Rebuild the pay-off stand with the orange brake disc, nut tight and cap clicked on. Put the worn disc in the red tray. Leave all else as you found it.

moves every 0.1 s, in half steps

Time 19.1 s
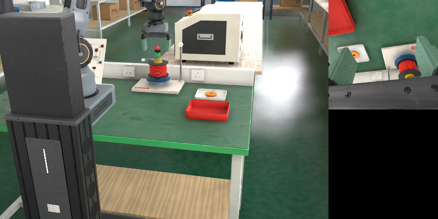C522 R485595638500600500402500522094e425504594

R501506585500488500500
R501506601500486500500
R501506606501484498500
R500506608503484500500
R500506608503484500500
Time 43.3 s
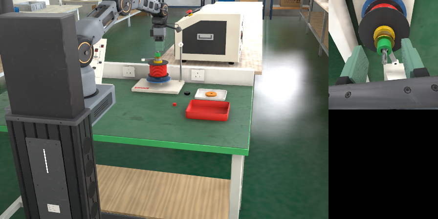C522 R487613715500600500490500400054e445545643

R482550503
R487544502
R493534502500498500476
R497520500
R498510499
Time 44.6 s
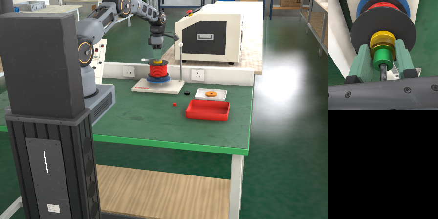C522 R484622715500600499491499400037e445547645

R500466500
R500448500
R500436500
R500432500
R497434497
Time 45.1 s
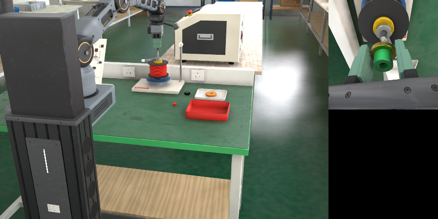C522 R484607715500600500491500400037e443542642

R487448491
R475462486
R459478478
R445492469
R429508463
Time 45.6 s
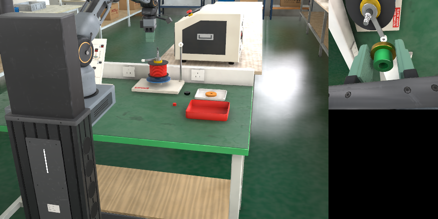C522 R474600709500600500491500400037e438531637

R419522462500498500500
R420540468
R424556475500498500500
R432574487500496500500
R442588497499494502500
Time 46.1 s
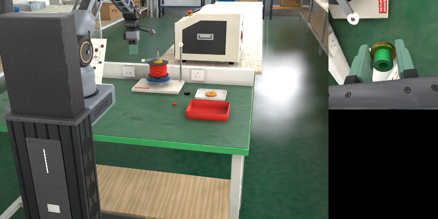C522 R453615702501600500494500400037e428522632

R451596502499494502500
R455598506502494501500
R455598506502494501500
R457596508500496500500
R459594507500496500500
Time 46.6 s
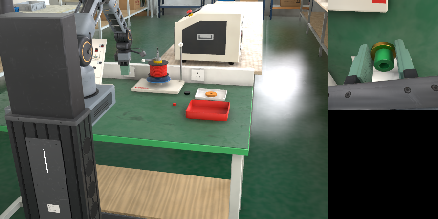C522 R441642704500600499499499400037e426533643

R464588506501496498500
R475576505503496500500
R485564503
R493550502
R497538500500500500500
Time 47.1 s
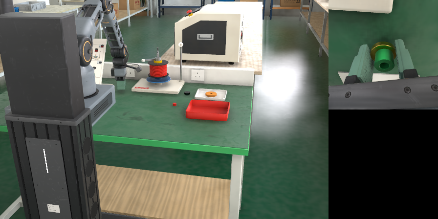C522 R436661705500600500501500400037e424545651

R500526500
R500520500500500500517
R500512500
hold
hold
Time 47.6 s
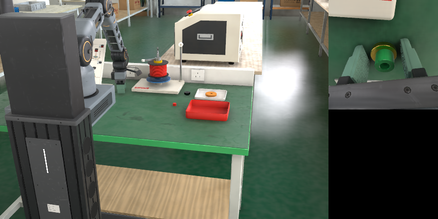C522 R435665705500600500502500400054e425548653

hold
hold
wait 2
R500476500
R501450498
R505430497500500497500
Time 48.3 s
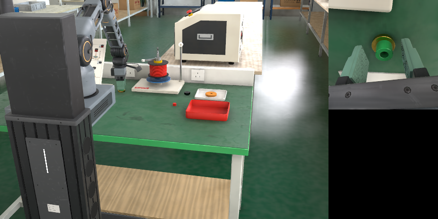C522 R436657704500600500502500400054e424544651

R514418496500498494500
R526412491499496492500
R536410486500496487500
R543410487500496484500
R548410491500496484500
